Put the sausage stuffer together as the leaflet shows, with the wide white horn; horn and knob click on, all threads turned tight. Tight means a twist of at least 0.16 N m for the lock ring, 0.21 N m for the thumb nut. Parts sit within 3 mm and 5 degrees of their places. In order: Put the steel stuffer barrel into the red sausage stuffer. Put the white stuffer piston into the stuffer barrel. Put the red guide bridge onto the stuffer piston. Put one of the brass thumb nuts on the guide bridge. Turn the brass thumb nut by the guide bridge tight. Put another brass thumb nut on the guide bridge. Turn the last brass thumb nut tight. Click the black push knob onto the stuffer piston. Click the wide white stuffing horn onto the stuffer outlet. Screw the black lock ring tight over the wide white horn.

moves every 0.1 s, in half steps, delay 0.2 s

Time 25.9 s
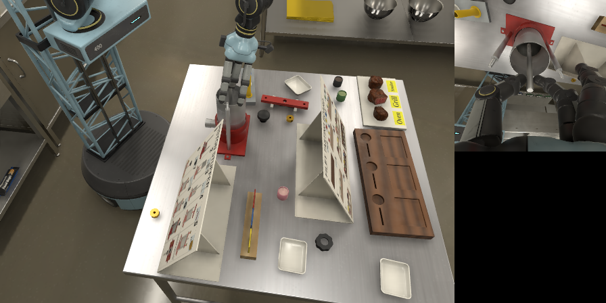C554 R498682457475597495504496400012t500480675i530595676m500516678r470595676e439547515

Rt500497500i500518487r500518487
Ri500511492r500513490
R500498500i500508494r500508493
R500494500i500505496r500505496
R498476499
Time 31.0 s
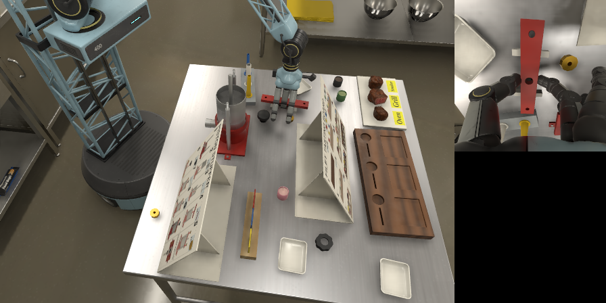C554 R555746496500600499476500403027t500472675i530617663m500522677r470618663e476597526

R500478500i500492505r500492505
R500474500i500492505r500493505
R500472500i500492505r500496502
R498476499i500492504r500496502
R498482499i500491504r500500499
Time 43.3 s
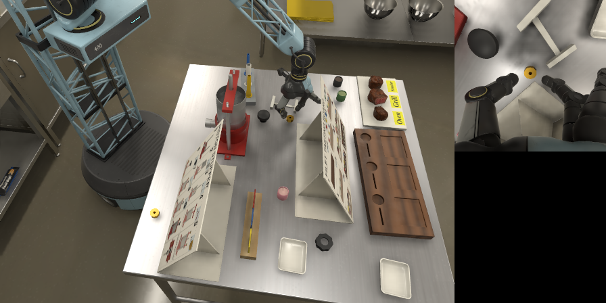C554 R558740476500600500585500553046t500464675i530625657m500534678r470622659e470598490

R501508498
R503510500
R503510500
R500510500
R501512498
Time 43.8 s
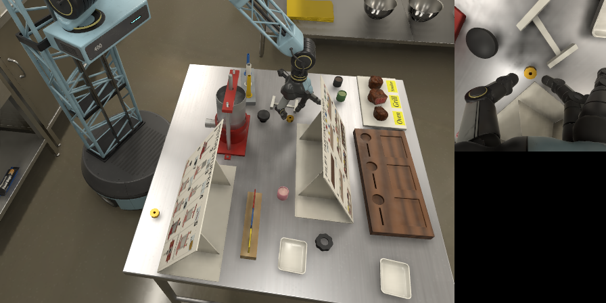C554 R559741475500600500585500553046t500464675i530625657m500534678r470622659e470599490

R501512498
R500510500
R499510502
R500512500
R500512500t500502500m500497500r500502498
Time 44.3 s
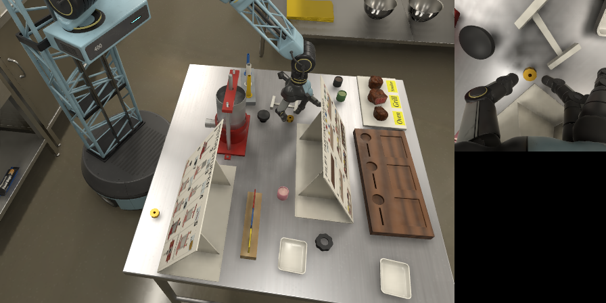C554 R559744475500600500585500553046t500464675i530625657m500534678r470622659e471601490

R500512500i500499501m500496499
R499510502t500509498i500494505m500486496r500499500
R500508500t500501501i500501500m500499501r500503497
R500506500t500504499i500499501m500494499r500503497
R500506500t500498501i500503497m500506502
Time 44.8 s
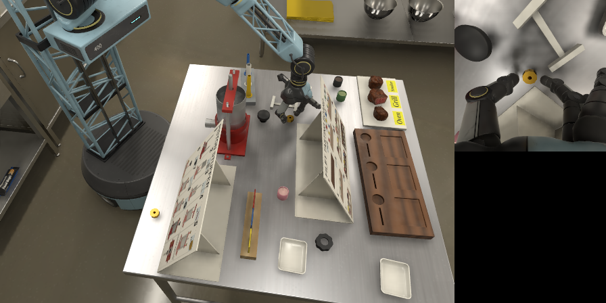C554 R559747475500600500585500553039t500466675i530623658m500529677r470621661e472603489

R500508500r500505496
R500508500
R500506500
R500506500r500504496
R500500500t500503500m500497500r500502498
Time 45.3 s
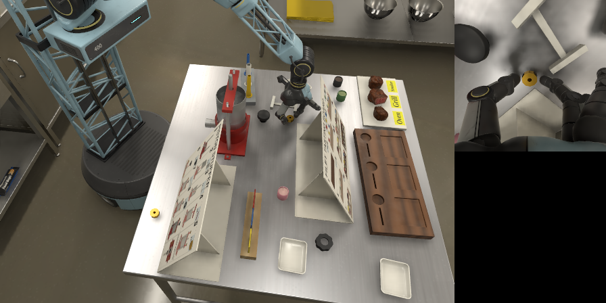C554 R559749475500600500585500553039t500468675i530624657m500530678r470621660e472605489

Rt500504500m500496500r500502498
hold
Rt500504500m500496500
Rt500504501m500496501
hold
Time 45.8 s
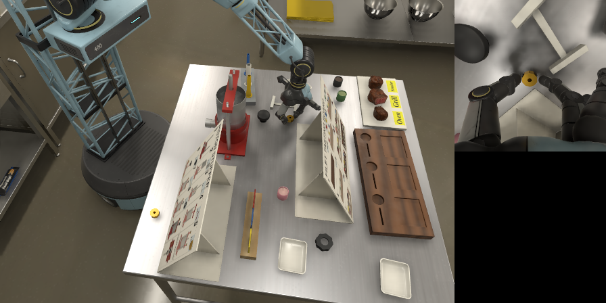C554 R559749475500600500585500553033t500470675i530624657m500527678r470622660e472605489

Rt500499500m500500501
R499502502t500508497i500498502m500488495r500502498
Rt500518493i500496504m500473488r500498501
Rt500527489i500493506m500461480r500494504
R500500500i500492506r500493506
Rt500523491i500492506m500467485r500494504
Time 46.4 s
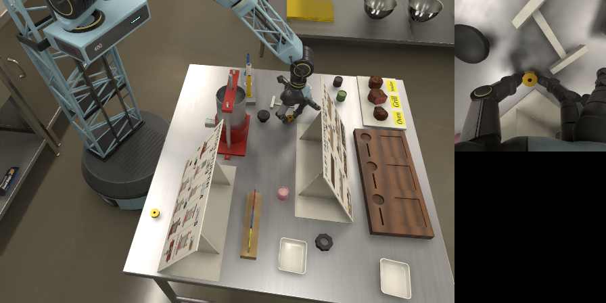C554 R559749475500600500585500553026t500473675i530623658m500523677r470620661e472605490

R500498500t500517494i500492506m500475490r500495504
R500492500t500511497i500492505m500483495r500495503
R500486500i500492505m500483494r500493504
R500480500i500492505r500495503
R497478500i500492505r500495503
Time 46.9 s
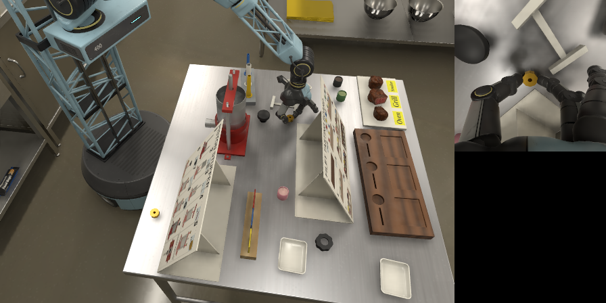C554 R559749476500600500585500553026t500474675i530611667m500523677r470609670e472604490

R498476499t500512496i500492505m500480493r500496502
R498476499t500515494i500491504m500476490r500497501
R500480500t500518493i500493503m500472488
R500486500t500521492m500468486r500497501
R500492500t500523491m500464483r500496502
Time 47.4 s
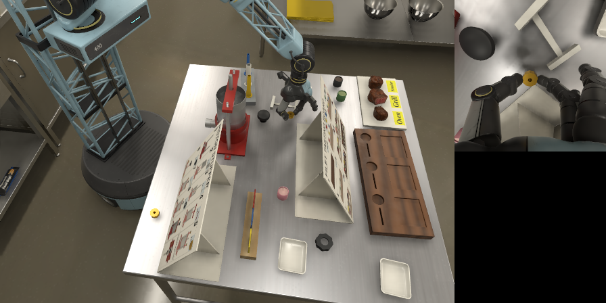C554 R559744475500600500585500553026t500474675i530599674m500523678r470601674e471600490

Rt500525489m500461480r500495502
hold
hold
R500472500
R497442500
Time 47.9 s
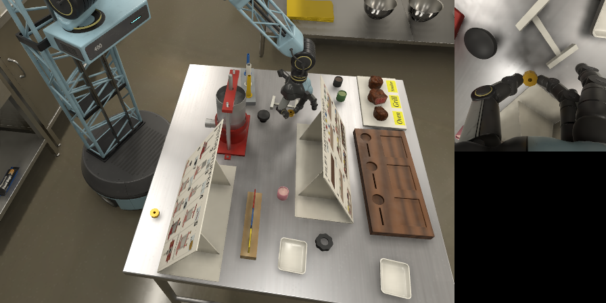C554 R559742476500600500585500553024t500475675i530595676m500522677r470596676e470599490

R493410500
R486396499
R480388498
R470386498500504500500
R457390498500514500500
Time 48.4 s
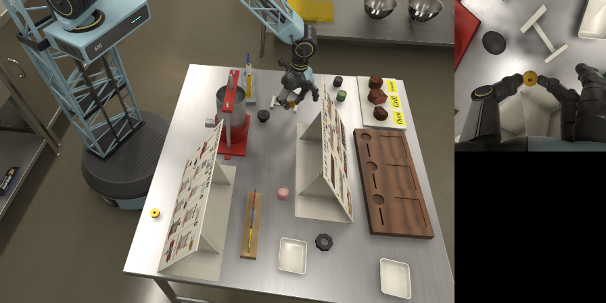C554 R557726476500600500585500553024t500475675i530595676m500523677r470595676e466588491

R448394500502526501500
R437402499502532501500
R426410496502534501500
R415418495502536501500
R407426495502536501500
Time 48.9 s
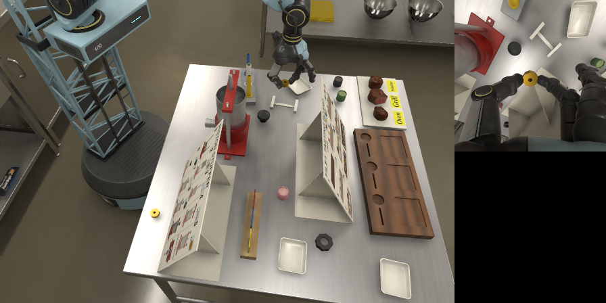C554 R546699475502600500592498540024t500475675i530595676m500523677r470595676e451565494

R400436495502536501500
R396442494500536503500
R395448496500536503500
R395456496502534501500
R402480496502528501500
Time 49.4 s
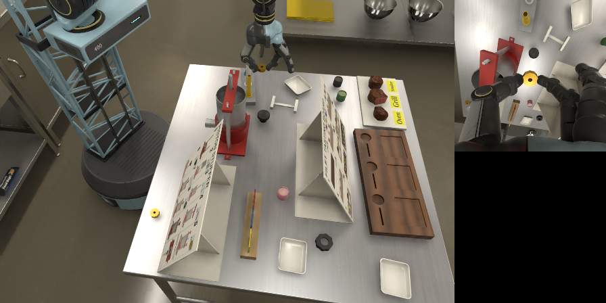C554 R523681474503600500600497510024t500475675i530595676m500523677r470595676e430544500

R415504495502522501500
R448526497
R480534498500504503500
R498524499
R502510501
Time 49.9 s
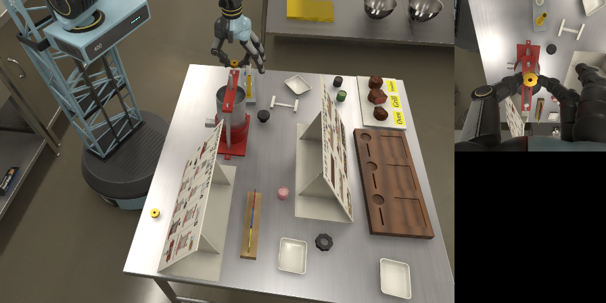C554 R501678473504600501599496487024t500475675i530595676m500523677r470595676e415534504

hold
hold
hold
R500500503
R501500508
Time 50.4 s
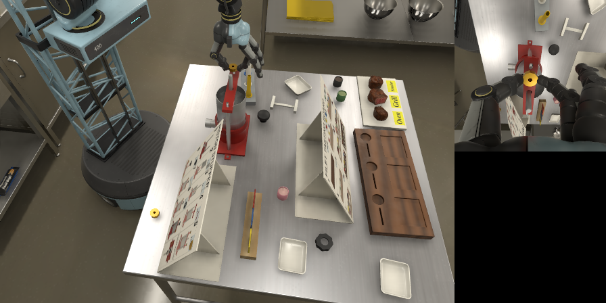C554 R500681474502600501599498487024t500475675i530595676m500523677r470595676e417535503

R502502511501500498500
R502502511
R500502510
R500502510
R501504508
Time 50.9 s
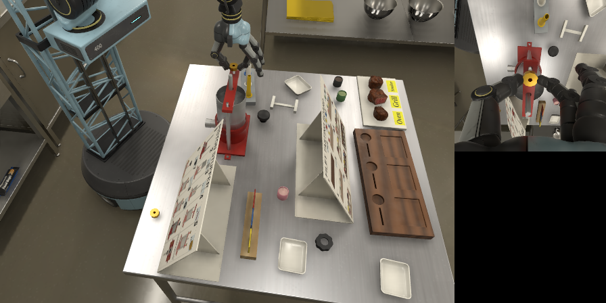C554 R501681475503600501599497487024t500475675i530595676m500523677r470595676e417535504

R501506506501500498500
R500508503
R499510502
R500510500
R500510500
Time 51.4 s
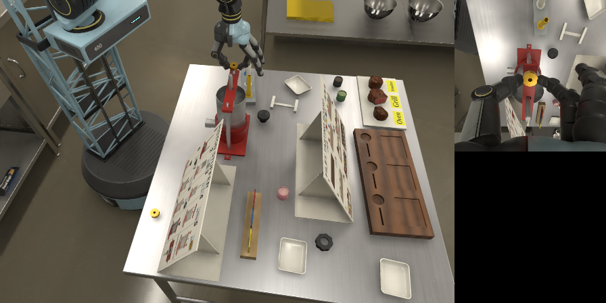C554 R501683477504600502599497487024t500475675i530595676m500523677r470595676e418535504

R498508499
R498508499
R500508500
R500508500
R500506500
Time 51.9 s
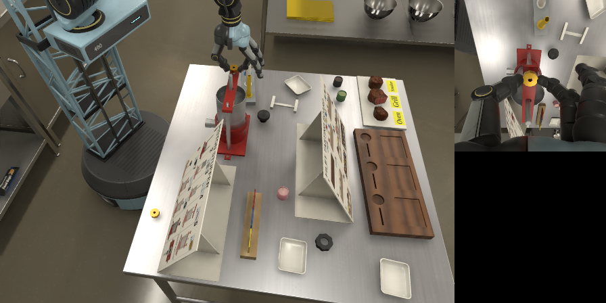C554 R501685477504600502599497487024t500475675i530595676m500523677r470595676e419536503

R500506500
hold
R500500500
hold
hold
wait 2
